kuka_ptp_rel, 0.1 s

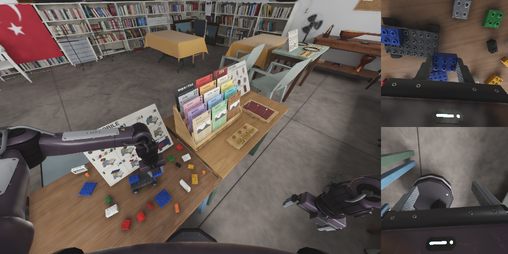R joints 64 109 -97 123 -59 -9 -39, 236 -451 104, -1 0 -100, -63 -77 0, 110. L joints 82 42 -108 104 -69 -11 -4, 428 175 81, 1 0 -100, 43 -90 0, 46. Torso joints 765. Base. Head 0 46. Camera 135 -2 717, 70 0 -72, 0 -100 0

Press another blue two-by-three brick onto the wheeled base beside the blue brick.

L: PTP_REL {A1 0.38, A2 4.26, A3 -0.54, A4 2.45, A5 0.39, A6 -0.55, A7 -2.94}
L: GRIP(36.6)
